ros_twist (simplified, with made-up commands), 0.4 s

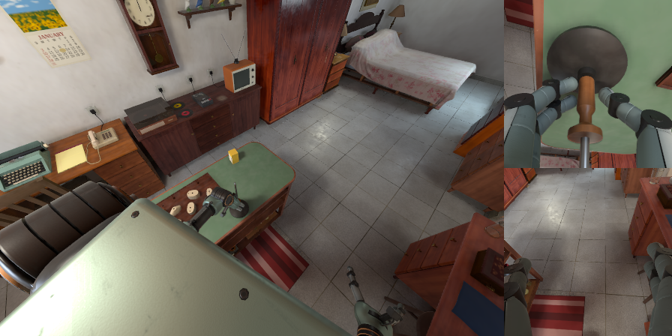R 328 -298 244, 85 -18 -50, -23 -97 -3, 126, tips 0 -75 146, 12 74 147, -12 74 147. L 432 298 62, 37 -3 -93, 9 100 1, 23, tips 0 21 146, 12 -20 146, -12 -20 147. Base. Head 30 52. Camera 115 13 907, 53 32 -78, 50 -87 -1

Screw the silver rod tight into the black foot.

right_twist: {linear: {x: 0.000, y: 0.000, z: 0.000}, angular: {x: 0.00, y: 0.00, z: 0.00}}
right_gripper: {position: 0.126}
right_thumb: {thumb_x: 0.000, thumb_y: 0.000, thumb_z: 0.000}
right_index: {index_x: 0.000, index_y: 0.000, index_z: 0.000}
right_middle: {middle_x: 0.000, middle_y: 0.000, middle_z: 0.000}
left_twist: {linear: {x: -0.002, y: -0.005, z: -0.002}, angular: {x: 0.00, y: -0.01, z: 1.78}}
left_gripper: {position: 0.024}
left_thumb: {thumb_x: 0.000, thumb_y: 0.000, thumb_z: 0.000}
left_index: {index_x: 0.000, index_y: 0.000, index_z: 0.000}
left_middle: {middle_x: 0.000, middle_y: 0.003, middle_z: 0.000}
cmd_vel: {linear: {x: 0.000, y: 0.000}, angular: {z: 0.000}}
head: {pan: 0.00, tilt: 0.00}
